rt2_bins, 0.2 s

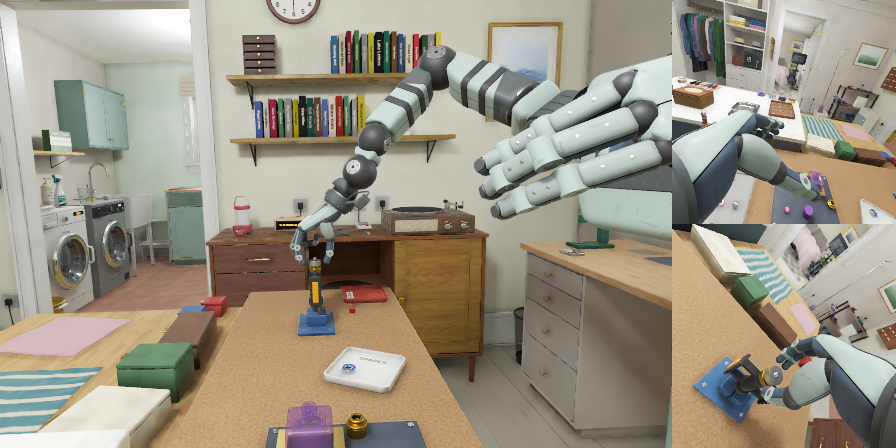R 498 -382 144, 0 0 -100, 99 -15 0, 36, tips 13 15 104, 20 64 105, 5 64 105, -8 34 55. L 419 220 330, 29 -83 -48, -95 -31 -4, 81, tips 13 10 103, 18 -89 104, 3 -89 105, -11 -90 102. Base. Camera 593 450 338, -17 -98 -14, -99 17 -2

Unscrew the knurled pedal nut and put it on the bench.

0 128 128 128 130 128 54 141 128 128 128 128 128 128 128 128 128 128 128 128 128 128 128 128 128 128 0 128 128 128 128 128 128 128 128 128 128 128 128 128 128 128
